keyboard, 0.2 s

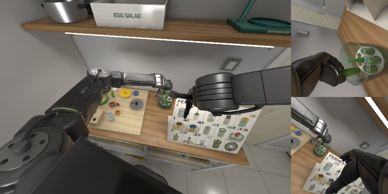R 169 321 227, 0 100 0, 41 0 91, 81, tips 13 -10 103, 18 89 104, 3 90 105, -11 90 102, -24 88 86. L 147 513 523, -10 81 57, -99 -4 -10, 14, tips 13 -26 104, 20 -52 106, 6 -53 105, -8 -35 50, -18 -34 45. Base. Head 24 49. Camera 1538, 0 76 65, 100 0 0

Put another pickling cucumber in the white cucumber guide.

L> f31 x14
